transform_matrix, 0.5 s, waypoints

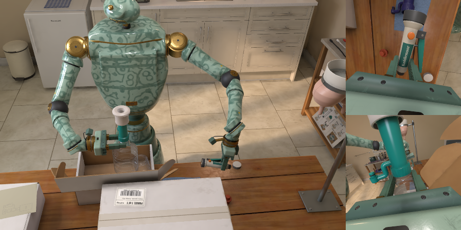R 487 -27 282, -3 100 0, 100 3 0, 43. L 526 417 136, 16 -17 -97, -97 13 -19, 26. Base. Camera 1565 88 1285, -78 7 -63, 8 100 1
right matrix: -0.002 0.999 -0.035 0.487 -0.003 0.035 0.999 -0.027 1.000 0.002 0.002 0.282; gripper: 0.043
left matrix: -0.158 -0.974 0.164 0.526 -0.977 0.129 -0.171 0.417 0.145 -0.187 -0.972 0.136; gripper: 0.026
base: 0.000 0.000 0.000

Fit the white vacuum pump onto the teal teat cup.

right matrix: -0.002 0.999 -0.034 0.487 -0.003 0.034 0.999 -0.027 1.000 0.002 0.003 0.282; gripper: 0.030
left matrix: -0.048 -0.965 0.258 0.456 -0.751 -0.135 -0.647 0.269 0.659 -0.225 -0.718 0.235; gripper: 0.012
